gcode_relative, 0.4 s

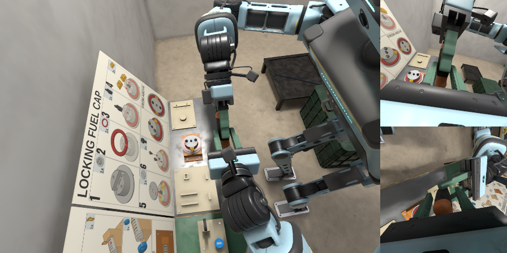R 473 30 152, 0 72 -70, 0 70 72, 56. L 472 41 151, -1 -97 -26, -100 1 1, 32. Base. Camera 558 311 649, 0 -53 -85, -99 11 -7

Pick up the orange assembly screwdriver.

T1 G91 G1 X-0.2 Y0.6 Z0.2 A0.0 B-0.2 C0.1 S0.0
T2 G91 G1 X0.0 Y0.0 Z0.0 A0.0 B0.0 C0.0 S0.0
